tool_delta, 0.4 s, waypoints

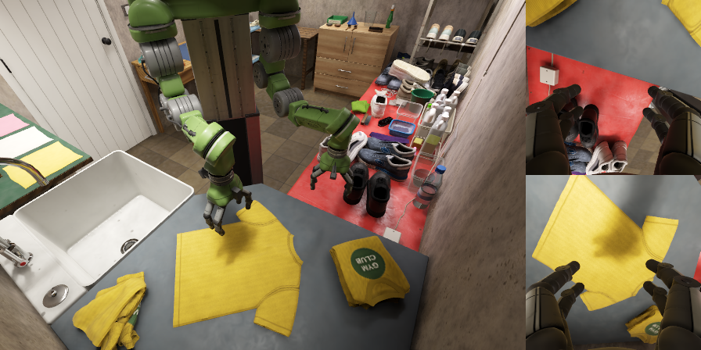R -119 577 441, 0 100 0, 61 0 79, 94, tips 18 -56 147, 18 55 147, -18 55 147, -18 -55 147. L 207 650 610, 0 100 0, -95 0 30, 96, tips 18 57 147, 18 -55 147, -18 -55 147, -18 55 147. Base. Camera 1621, -3 69 72, 100 5 0

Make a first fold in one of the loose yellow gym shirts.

R552484527500500474492t500504499i500496500m500496500r500504500 L546569508499500520489t500494500i500506500m500506500r500494500 B500500500
